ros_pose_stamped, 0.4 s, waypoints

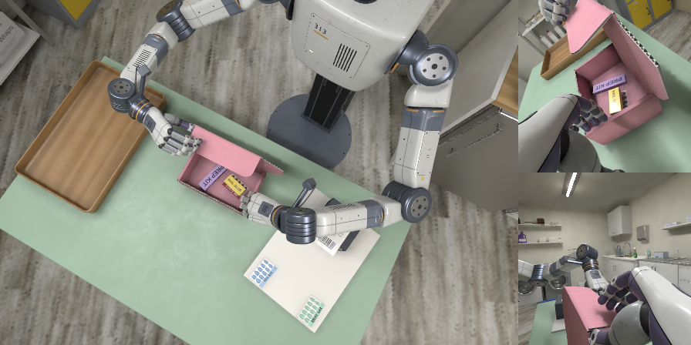R 502 -188 220, -36 77 -53, 57 63 53, 33, tips 17 22 125, 21 70 125, 4 70 125, -13 71 122, -28 73 109. L 540 61 102, -8 -2 -100, -15 99 0, 71, tips 15 -4 125, 21 -89 126, 3 -92 126, -13 -89 122, -28 -91 108. Base. Camera 650 124 1055, -19 -13 -97, -56 83 -1
right_pose: {position: {x: 0.5019, y: -0.1876, z: 0.2204}, orientation: {x: -0.198, y: -0.851, z: -0.380, w: 0.302}}
right_gripper: {position: 0.0333}
right_thumb: {thumb_x: 0.0167, thumb_y: 0.0217, thumb_z: 0.1251}
right_index: {index_x: 0.0209, index_y: 0.0700, index_z: 0.1253}
right_middle: {middle_x: 0.0042, middle_y: 0.0701, middle_z: 0.1250}
right_ring: {ring_x: -0.0127, ring_y: 0.0715, ring_z: 0.1218}
right_little: {little_x: -0.0277, little_y: 0.0726, little_z: 0.1095}
left_pose: {position: {x: 0.5402, y: 0.0615, z: 0.1018}, orientation: {x: 0.075, y: -0.996, z: 0.005, w: 0.040}}
left_gripper: {position: 0.0711}
left_thumb: {thumb_x: 0.0154, thumb_y: -0.0045, thumb_z: 0.1247}
left_index: {index_x: 0.0210, index_y: -0.0892, index_z: 0.1257}
left_middle: {middle_x: 0.0032, middle_y: -0.0919, middle_z: 0.1263}
left_ring: {ring_x: -0.0130, ring_y: -0.0894, ring_z: 0.1219}
left_little: {little_x: -0.0279, little_y: -0.0912, little_z: 0.1084}
base: {forward: 0.0000, left: 0.0000, turn_left: 0.000}

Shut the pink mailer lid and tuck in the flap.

right_pose: {position: {x: 0.4976, y: -0.1991, z: 0.2260}, orientation: {x: -0.242, y: -0.941, z: -0.207, w: 0.113}}
right_gripper: {position: 0.0395}
right_thumb: {thumb_x: 0.0155, thumb_y: 0.0182, thumb_z: 0.1245}
right_index: {index_x: 0.0209, index_y: 0.0718, index_z: 0.1253}
right_middle: {middle_x: 0.0042, middle_y: 0.0726, middle_z: 0.1250}
right_ring: {ring_x: -0.0126, ring_y: 0.0710, ring_z: 0.1213}
right_little: {little_x: -0.0277, little_y: 0.0751, little_z: 0.1095}
left_pose: {position: {x: 0.5212, y: 0.0623, z: 0.1529}, orientation: {x: 0.148, y: -0.988, z: 0.032, w: 0.022}}
left_gripper: {position: 0.0715}
left_thumb: {thumb_x: 0.0154, thumb_y: -0.0035, thumb_z: 0.1247}
left_index: {index_x: 0.0210, index_y: -0.0898, index_z: 0.1257}
left_middle: {middle_x: 0.0043, middle_y: -0.0903, middle_z: 0.1253}
left_ring: {ring_x: -0.0130, ring_y: -0.0900, ring_z: 0.1219}
left_little: {little_x: -0.0279, little_y: -0.0918, little_z: 0.1084}
